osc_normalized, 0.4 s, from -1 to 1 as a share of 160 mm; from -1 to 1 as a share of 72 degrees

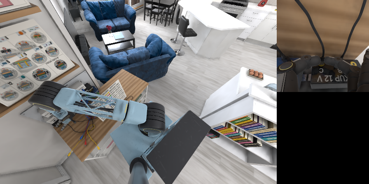R 718 527 880, 38 18 -91, -29 95 6, 8, tips 0 -18 157, 30 121 161, 0 13 160, -30 124 158. Base. Camera -8 157 1898, 41 -35 -84, -65 -76 0

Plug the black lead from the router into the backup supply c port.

[0.007, 0.002, 0.001, 0.000, 0.000, 0.000, 1.00, 0.000, -0.010, 0.005, 0.000, 0.013, -0.016, 0.000, 0.014, 0.009, 0.000, 0.000, 0.000, 0.000, 0.000, 0.000]
